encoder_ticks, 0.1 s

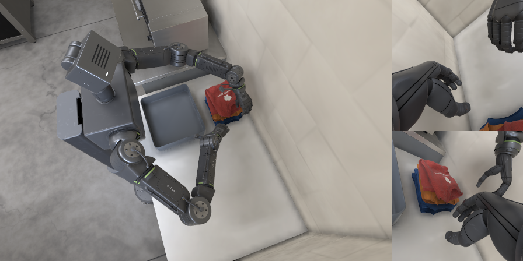R joints 53 53 -84 119 32 -40 38, 457 -89 163, 12 12 -99, 71 69 17, 29, tips 13 19 104, 18 60 105, 3 60 105, -10 61 102, -23 62 92. L joints 67 17 -72 65 85 -57 -34, 597 -11 205, 0 0 -100, -30 96 0, 35, tips 13 -16 104, 18 -63 105, 3 -63 106, -11 -63 102, -23 -65 92. Torso joints 846. Base. Camera 277 -490 1208, 6 39 -92, 96 -27 -5
2656,2649,1095,3400,2414,1599,2479,29,13,19,104,18,60,105,3,60,105,-10,61,102,-23,62,92,2809,2239,1224,2787,3016,1396,1662,35,13,-16,104,18,-63,105,3,-63,106,-11,-63,102,-23,-65,92,846,0,0,2048

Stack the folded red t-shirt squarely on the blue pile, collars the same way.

2697,2693,1038,3347,2527,1741,2334,29,13,18,104,18,60,105,3,60,105,-10,60,102,-23,62,92,2781,2282,1207,2834,3001,1389,1655,35,13,-16,104,18,-63,105,3,-64,105,-11,-63,102,-23,-65,92,846,0,0,2048
